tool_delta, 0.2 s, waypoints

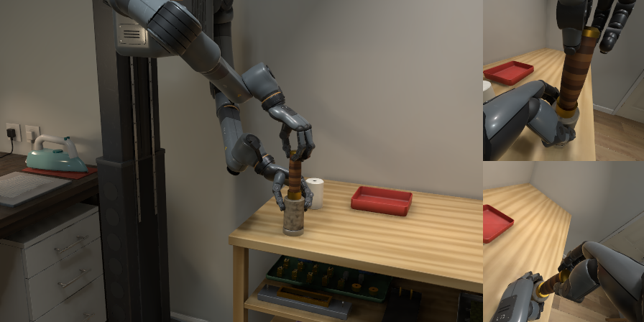R 146 375 1382, 0 100 0, 83 0 -55, 24, tips 17 29 123, 25 67 125, 6 72 125, -14 58 121. L 145 519 1377, 10 72 -69, -99 -1 -16, 46, tips 17 -17 123, 26 -78 125, 6 -81 124, -15 -75 121. Base. Camera 601, 0 28 96, 100 0 0

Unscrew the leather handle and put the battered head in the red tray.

R500500500500500500480t505542479i498472489m500485495r500504500 L500500499500500500485t505454483i498529492m500517496r501507498 B500500500
